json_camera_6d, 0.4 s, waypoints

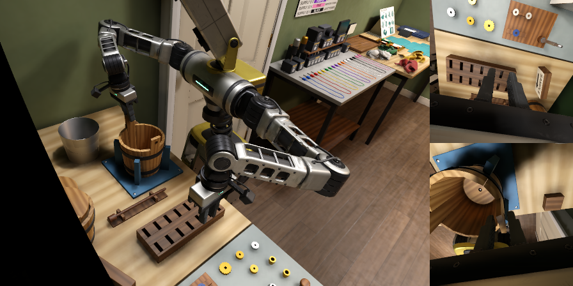R -315 -99 1110, 6 75 66, -70 -44 56, 22. L -18 181 753, -14 77 62, -71 36 -61, 22. Base. Camera 864, 14 -77 -62
{"right": {"position": [-0.315, -0.099, 1.110], "rotation": [-0.714, 0.492, -0.498, -0.697, -0.441, 0.565], "gripper": 0.022}, "left": {"position": [-0.018, 0.181, 0.753], "rotation": [0.692, 0.528, -0.492, -0.707, 0.361, -0.608], "gripper": 0.022}, "base": [0.000, 0.000, 0.000]}

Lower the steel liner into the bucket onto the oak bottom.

{"right": {"position": [-0.333, -0.117, 1.096], "rotation": [-0.717, 0.489, -0.497, -0.695, -0.444, 0.566], "gripper": 0.062}, "left": {"position": [-0.019, 0.181, 0.754], "rotation": [0.689, 0.525, -0.500, -0.712, 0.358, -0.604], "gripper": 0.022}, "base": [0.001, 0.000, 0.000]}
